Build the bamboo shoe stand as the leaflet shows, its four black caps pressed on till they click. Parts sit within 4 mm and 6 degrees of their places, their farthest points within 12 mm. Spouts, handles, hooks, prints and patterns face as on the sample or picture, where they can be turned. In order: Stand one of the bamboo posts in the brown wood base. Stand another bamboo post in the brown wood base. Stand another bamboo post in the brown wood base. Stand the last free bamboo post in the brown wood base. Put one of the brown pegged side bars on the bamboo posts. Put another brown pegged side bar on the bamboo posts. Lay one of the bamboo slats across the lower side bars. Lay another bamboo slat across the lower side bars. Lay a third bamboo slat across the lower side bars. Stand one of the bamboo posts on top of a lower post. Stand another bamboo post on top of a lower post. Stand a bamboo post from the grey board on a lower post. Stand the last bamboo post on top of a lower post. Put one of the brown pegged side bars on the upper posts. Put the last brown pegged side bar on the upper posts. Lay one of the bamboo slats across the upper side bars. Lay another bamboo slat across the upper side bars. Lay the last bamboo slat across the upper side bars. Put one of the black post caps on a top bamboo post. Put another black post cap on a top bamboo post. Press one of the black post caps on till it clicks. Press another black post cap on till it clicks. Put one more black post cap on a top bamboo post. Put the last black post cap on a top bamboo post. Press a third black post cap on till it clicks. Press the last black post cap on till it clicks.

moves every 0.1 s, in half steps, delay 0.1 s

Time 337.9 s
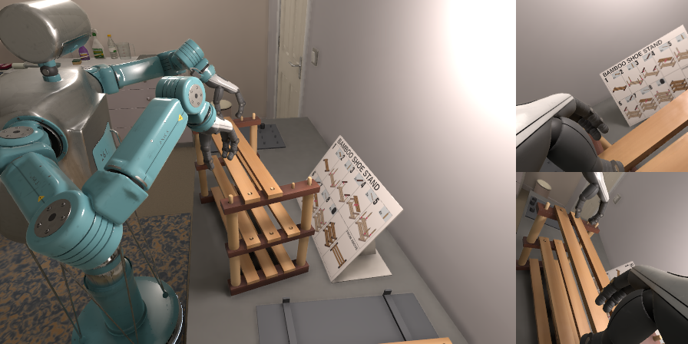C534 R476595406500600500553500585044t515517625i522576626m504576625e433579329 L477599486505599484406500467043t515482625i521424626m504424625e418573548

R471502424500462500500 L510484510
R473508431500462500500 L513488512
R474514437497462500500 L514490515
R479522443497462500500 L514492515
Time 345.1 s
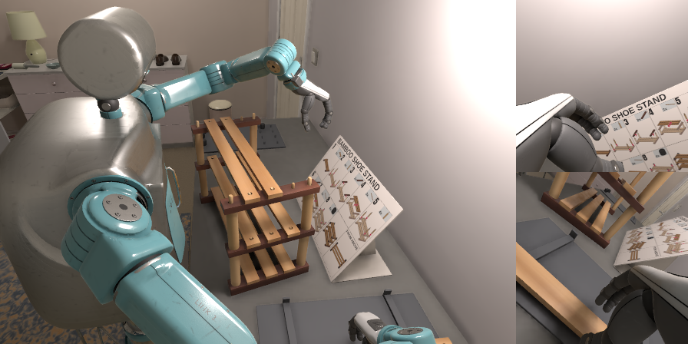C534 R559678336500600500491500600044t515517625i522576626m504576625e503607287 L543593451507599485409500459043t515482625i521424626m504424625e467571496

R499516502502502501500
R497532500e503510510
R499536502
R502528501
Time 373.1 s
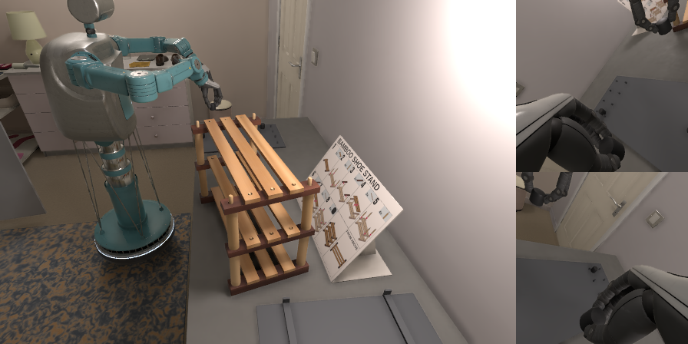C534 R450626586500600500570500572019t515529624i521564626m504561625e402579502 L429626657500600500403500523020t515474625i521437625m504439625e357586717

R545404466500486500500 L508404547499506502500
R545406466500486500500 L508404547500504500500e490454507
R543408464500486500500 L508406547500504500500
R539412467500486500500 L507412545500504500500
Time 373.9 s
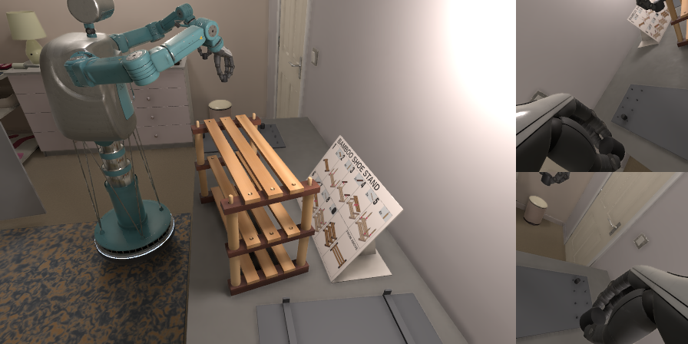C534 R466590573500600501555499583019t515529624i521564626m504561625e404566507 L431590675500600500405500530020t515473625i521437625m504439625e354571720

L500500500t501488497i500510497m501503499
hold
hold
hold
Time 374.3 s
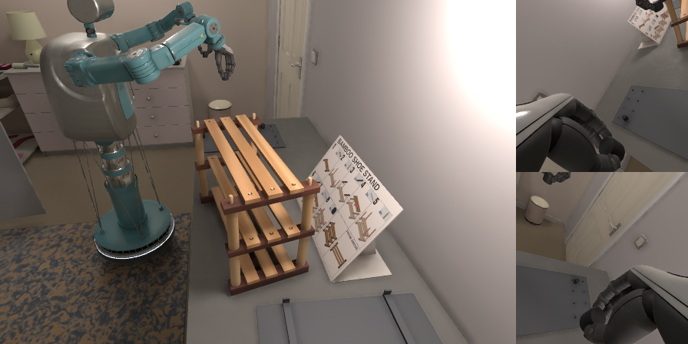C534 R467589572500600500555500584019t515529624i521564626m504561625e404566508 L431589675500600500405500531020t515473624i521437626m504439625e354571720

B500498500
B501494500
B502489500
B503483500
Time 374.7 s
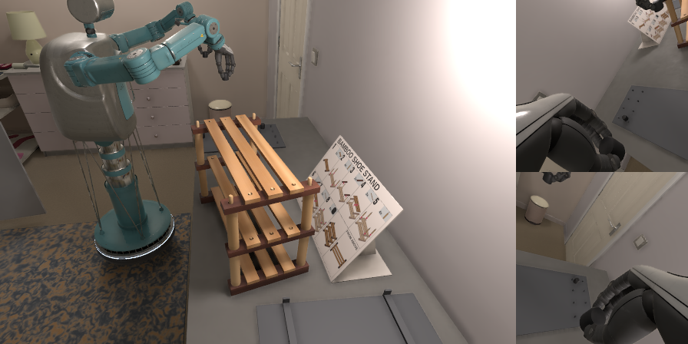C534 R467589572501600500555500584019t515529624i521564626m504561625e404566507 L432589674500600500405500531020t515473624i521437626m505439625e354571719

B504476500
B506470500
B507465499
B507461499
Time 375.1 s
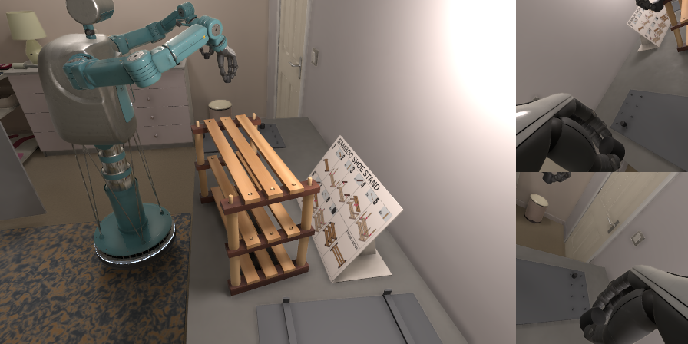C534 R471589562501600500555500584019t515529624i521564626m504561625e408566498 L435589665500600500405500531020t515473624i521437626m505439625e358571709

B508456500
B509451500
B509447500
B510443499
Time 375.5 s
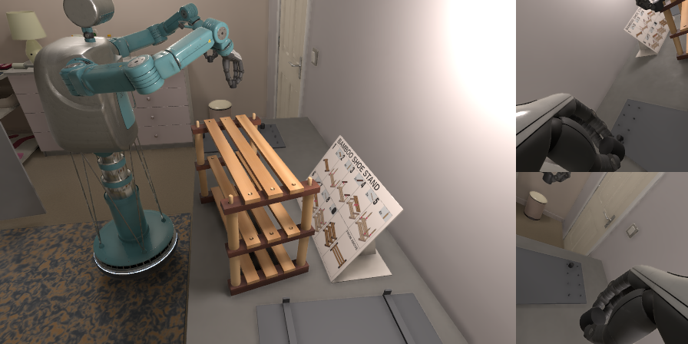C534 R478589544501600500555500584019t515529624i521564626m504561625e415566479 L443589646500600500405500531020t515473624i521437626m505439625e366571691

B511439499
B512437499
Rt502517495i499486495m501496499 B512435500
B512433500
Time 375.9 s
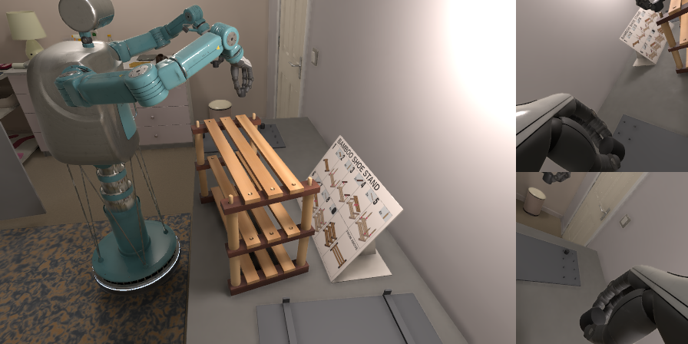C534 R488589518500600500555500583019t515529624i521564626m504561625e425566454 L453589620500600500405500531020t515473624i521437626m505439625e376571665

B512431499
B513430499
B513429499
B513429500
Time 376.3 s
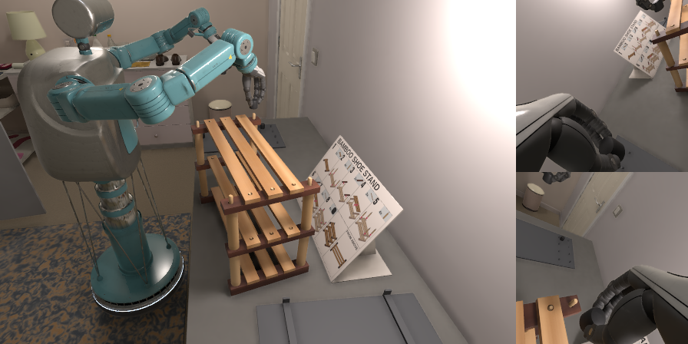C534 R499589488500600500555500583019t515529624i521564625m505562625e436566424 L464588591500600500405500531020t515473624i521437626m505439625e387571636

B512430500
B512432499
B512433499
B512435499
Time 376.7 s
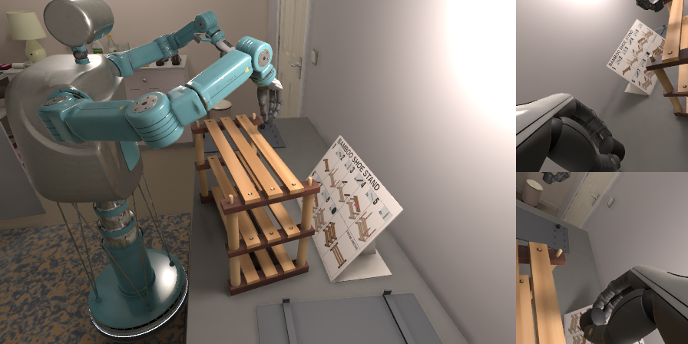C534 R510589458500600500555500583019t515529624i521564625m505562625e447566394 L476589561500600500405500531020t515473624i521437626m505439625e399571606

B511438500
B511441500
Lt502488497 B510444500
B509448499
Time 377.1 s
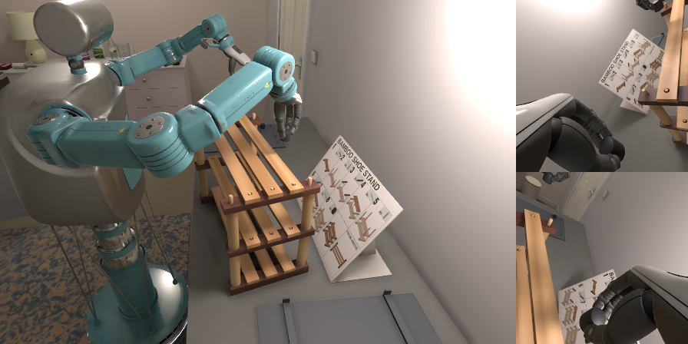C534 R521589431500600500555500583019t515529624i521564625m505562625e457566368 L486589534500600500405500531020t515473624i521437626m505439625e409571580

B509452499
B508457499
B507462500
B506467500
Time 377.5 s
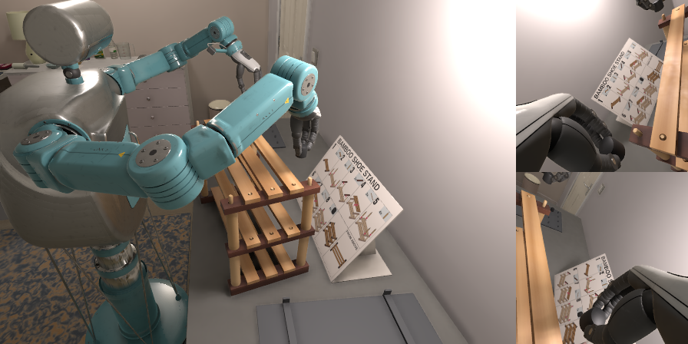C534 R529589410500600500556500583019t515529624i521564625m505562625e465566347 L494589513500600500405500532020t515474625i521437626m505439625e417571559

B505473500
B504478500
B503484500
B502490500
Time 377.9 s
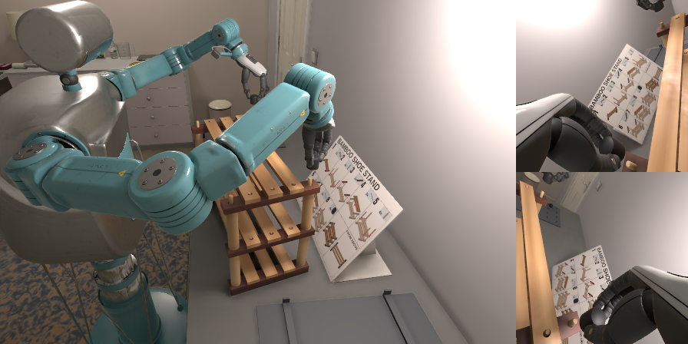C534 R533589398500600500556500583019t515529624i521564625m505562625e470566335 L499589501500600500405500532020t515474625i521437626m505439625e422571547

hold
hold
hold
hold
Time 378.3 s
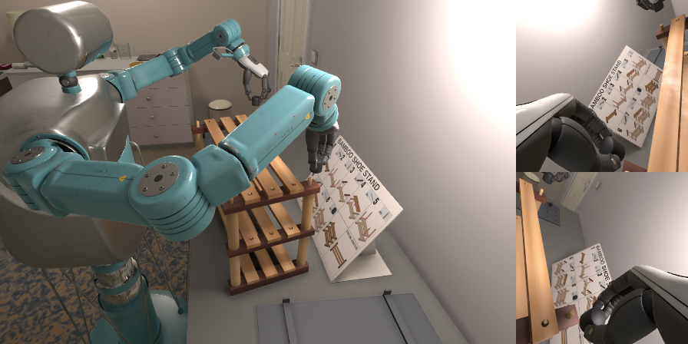C534 R534589396500600500556500583019t515529624i521564625m505562625e471566332 L500589499500600500405500532020t515474625i521437626m505439625e423571544

hold
hold
hold
R496510519 L494512515
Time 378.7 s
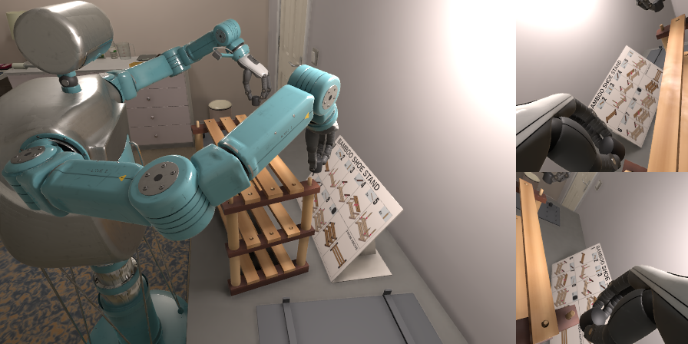C534 R534589396500600500556500583019t515529624i521564625m505562625e470566332 L500589499500600500405500532020t515474625i521437626m505439625e423571544

R494524535500498500500 L489524529500498500500
R494534533 L489534529
R496534519 L494534518
R498524506 L498522506
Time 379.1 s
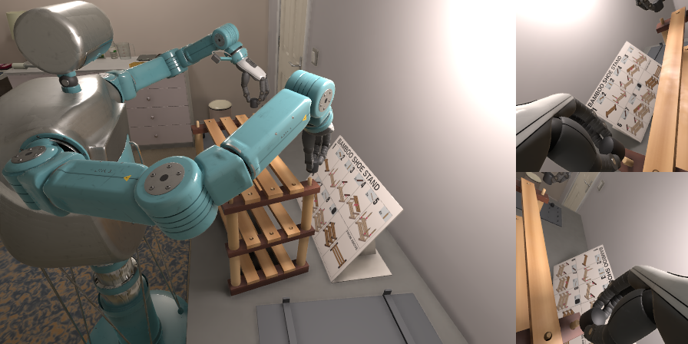C534 R533593401500600500555500584019t515529624i521564625m505562625e472567334 L498593504500600500405500531020t515474625i521437626m505439625e419573547

hold
R500502500
L500500500
hold
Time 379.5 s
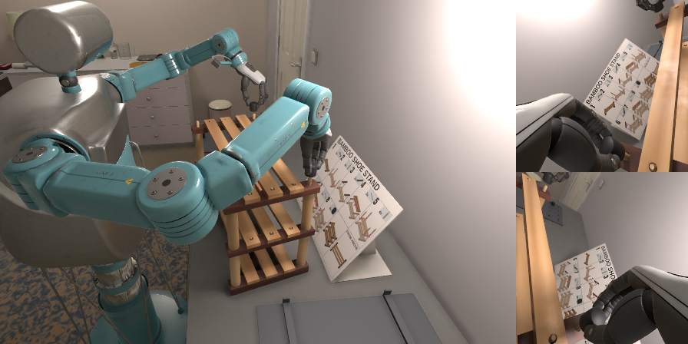C534 R533596402500600500555500584019t515529624i521564625m505562625e472569334 L498596504500600500405500531020t515474625i521437626m505439625e418575548

Rt503517495
R500502500 L500502500
R501506498 L502508501
R501510498 L503512500
R500510500 L503510500
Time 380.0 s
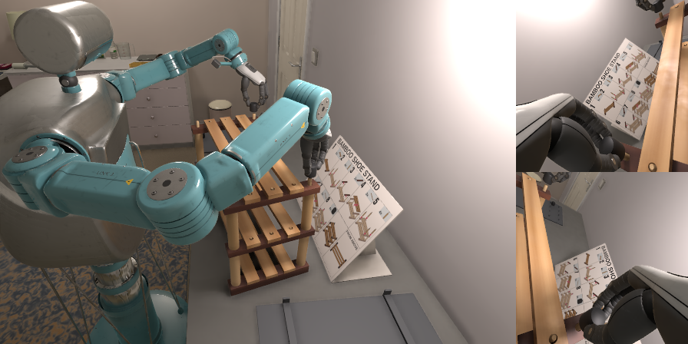C534 R533597402500600500555500584019t516529624i521564625m505561625e472570334 L498597504500600500405500531020t515474625i521437626m505439625e418575548

R500510500 L500510500
R500508500 L499510502
R500508500 L500510500
R500510500 L500510500
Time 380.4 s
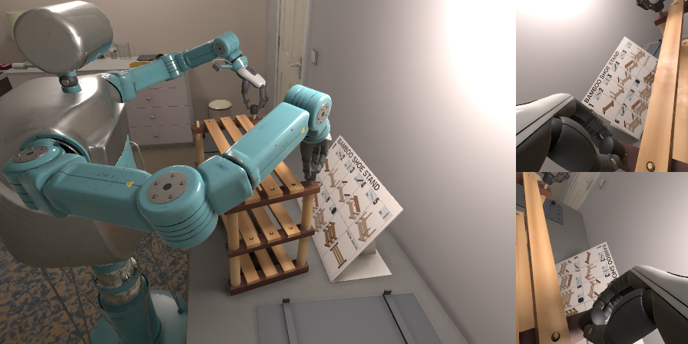C534 R533599402500600500555500584019t516529624i521564625m505561625e472570333 L498599504500600500405500531020t515474625i521437626m505439625e418576548

R500510500 L500510500
R500510500 L500508500
R500508500 L500506500
hold
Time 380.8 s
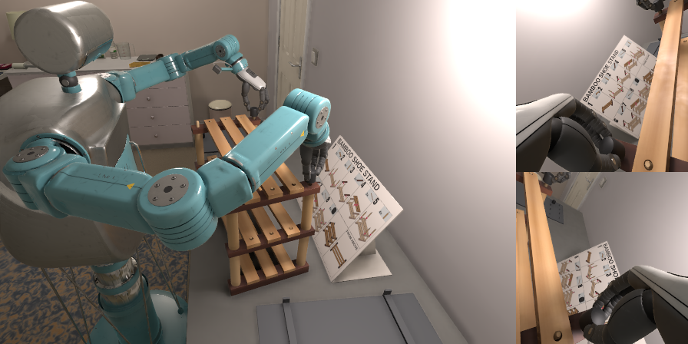C534 R533601402500600500555500584019t516529624i521564625m505561625e472571333 L498601504500600500405500531020t515474625i521437626m505439625e417577548

hold
hold
Rt501509498i499493498m500498499 Lt501494499i499505499m500501500
Rt500499500i500499500m500499500 Lt499500500i500501500m500501500
Ri500501500m500501500 Lt500501500i500499500m500499500
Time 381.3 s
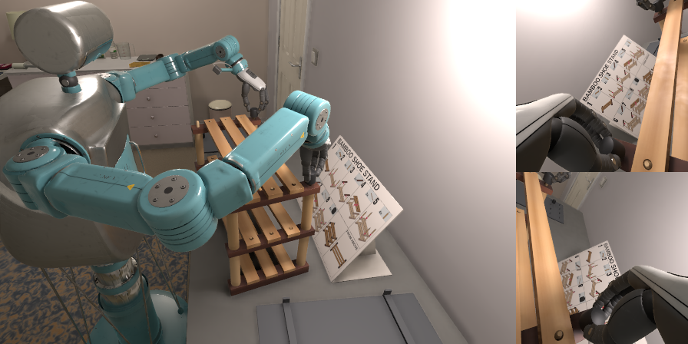C534 R533602402500600500555500584020t516528625i521565625m505562625e472572333 L498601504500600500405500531021t515474625i521437626m504439625e417577548

Rt500499500i500502500m500502500 Lt500502500i500499500m500498500
Rt500499500i500502500m500503500 Lt500502500i500498500m500497500
Rt500498500i500503500m500503500 Lt500502500i500497500m500497500
Rt500497500m500503500 Lt500503500i500497500m500497500
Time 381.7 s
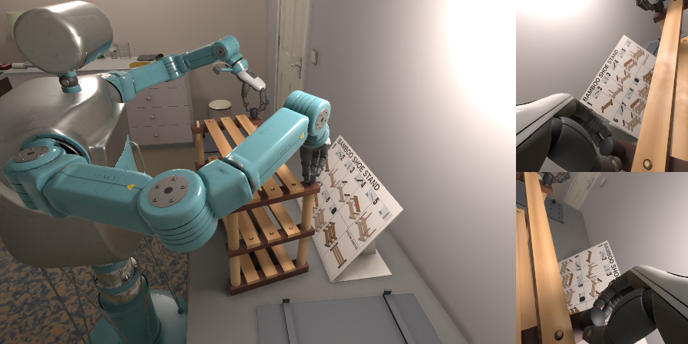C534 R533602402500600500555500584024t516526625i521567626m505564625e472572333 L498601504500600500405500531025t515476625i521435626m504437625e417577548

Rt500498500m500504500 Lt500500499i500496500m500495500
Rt500499500 Lt500498500
Rt500501500
Rt499501500 Li500500499
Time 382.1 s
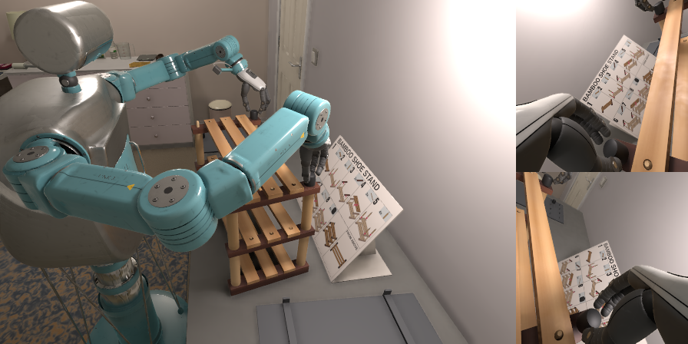C534 R533601402500600500555500584029t516524625i521569626m505568625e472572333 L498601504500600500405500531030t515477624i521431626m504432625e417577548

Lt500499500
R500492500 L500492500
R500478500 L500478500
R500470500 L500468500
R501470498 L499468502
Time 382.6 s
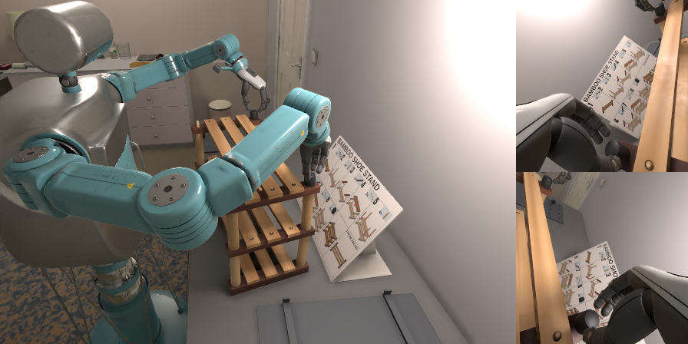C534 R533599402500600500555500584029t515525625i521569626m505568625e472571333 L498599504500600500405500531029t515475625i521432625m504431625e418576548

R501476498 L499478504
R500488500
L500498500
hold
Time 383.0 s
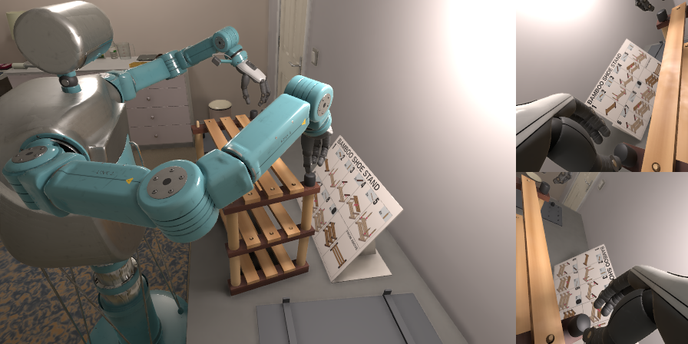C534 R533595402500600500555500584029t515525625i521569626m505568625e472569334 L498594505500600500405500531029t515475625i521432625m504431625e418574547

hold
Rt500506500i500494500m499495500 Lt500494500i500504501m500505500
hold
Rt500506500i500494500m500495500 Li500505500m500505500
Rt500505500i500494500m500494500 Lt500495500i500507500m500505500
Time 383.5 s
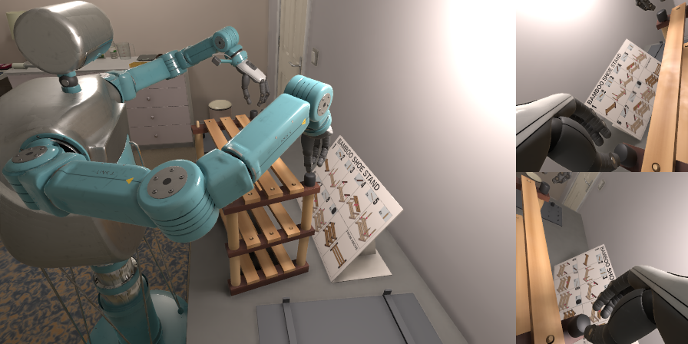C534 R533595402500600500555500584020t515530625i521564626m504564625e472569334 L498594505500600500405500531020t515471625i521435626m504435625e418574547

Rt500505500i500494500m500495500 Lt500495500i500507500m500505500
Rt500505500i500494500m500494500 Lt500495500i500506500m500505500
Rt500505500i500493500m500494500 Lt500495500i500507500m500506500
Rt500505500i500494500m500494500 Lt500495500i500507500m500505500
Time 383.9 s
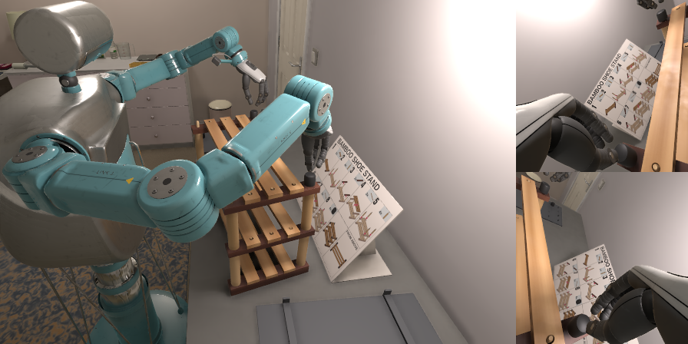C534 R533595402500600500555500584008t515535625i521558626m504558626e472569334 L498594505500600500405500531009t515465625i521442626m504441626e418574547

Rt500505500i500494500m500494500 Lt500495500i500507500m500506500
Rt500506499 Lt500495500m500506500
Rt500504499i499495499m500498499 Lt500498499i499504498m500501499
Rt500508498i499494498m500497499 Lt500493498i499505498m500502499
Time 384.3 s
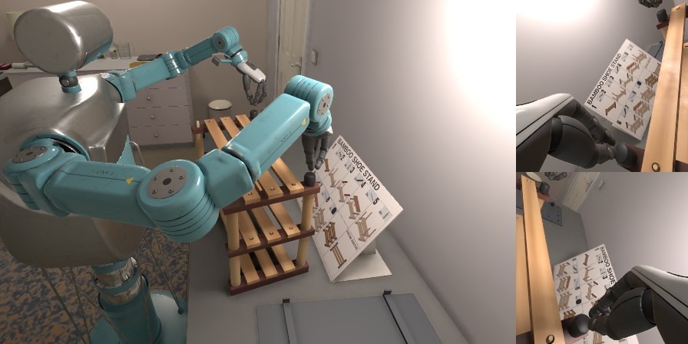C534 R533595402500600500555500584000t515541625i522552626m504552626e472569334 L498594505500600500405500531000t515460625i521449626m504448626e418574547

Rt501508497i499494497 Lt500495498i500502499m500501499
Rt501504499i500497499 Lt501494499
R500502500t501503499 L500502500i500501500
R500506500t501503499i500496499 L500508500
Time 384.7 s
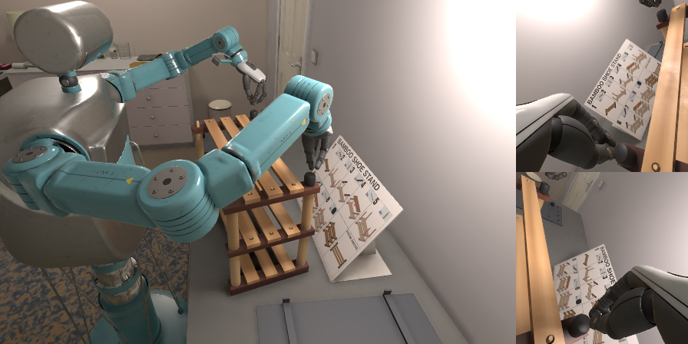C534 R533595402500600500555500584000t515542624i521552626m504550625e472569334 L498594505500600500405500531000t514461625i521452625m504449625e418574547

R500510500 L499512502t501495498i500500499
R500512500i499497498 L499512502
R500512500i499497499 L500510500
R501510498 L502510501m500501500
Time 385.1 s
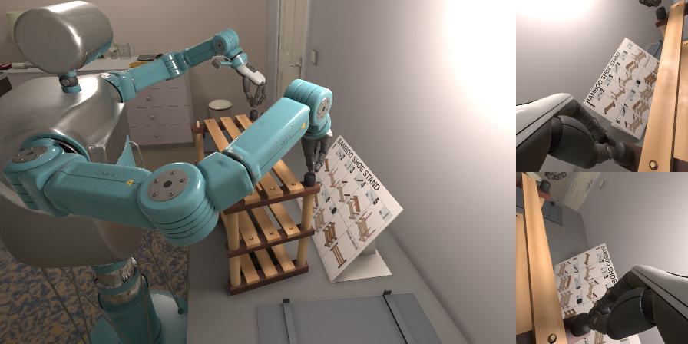C534 R533597402500600500555500584000t515541624i521551626m504550625e472570334 L498597505500600500405500531000t514460624i521451625m504449625e418575548

R501510498t501504499 L502512501
R500510500e498500496 L500512500
R499510502t501503499e498496496 L500512500
R500510500 L500510500i500499500
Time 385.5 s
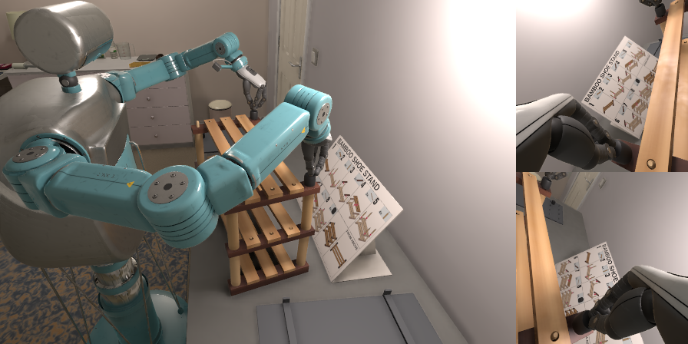C534 R533599402500600500555499584000t515542624i521551626m504550625e472570333 L498599505500600500405500531000t514461624i521452625m504450625e418576548

R500512500 L500512500
R501516498499500502500 L502516501t501492498i500502499m500501500
R501520498t501505498i500496498 L502522501t501491497m500501499
R501526498t501507498i500495498m500498499 L502526501
